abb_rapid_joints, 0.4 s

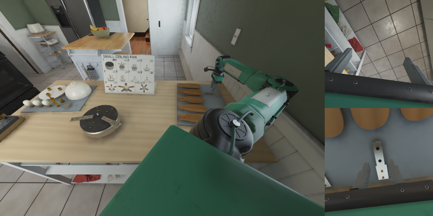R joints 103 114 -103 71 -95 88 -73, 187 -888 72, 0 0 -100, 50 -87 0, 38. L joints -12 120 26 101 121 -94 23, 479 463 367, 0 0 -100, 0 100 0, 110. Torso joints 636. Base. Head -55 45. Camera 99 -68 569, 41 -58 -71, -82 -58 0
T_ROB_R: MoveAbsJ [103.0,114.4,-102.6,71.0,-94.7,87.6,-72.7], vmax, fine, tool0;
T_ROB_R: g_MoveTo 37.9;
T_ROB_L: MoveAbsJ [-12.0,120.4,25.6,101.4,121.5,-94.3,22.8], vmax, fine, tool0;
T_ROB_L: g_MoveTo 110.0;
Set_torso [635.7];
Set_base [0.0,0.0,0.0];
Set_head [-54.9,45.0];

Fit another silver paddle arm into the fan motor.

T_ROB_R: MoveAbsJ [105.5,114.3,-108.0,70.1,-94.5,84.3,-72.8], vmax, fine, tool0;
T_ROB_L: MoveAbsJ [-12.1,120.3,25.5,101.7,121.3,-94.1,22.9], vmax, fine, tool0;
Set_torso [638.2];
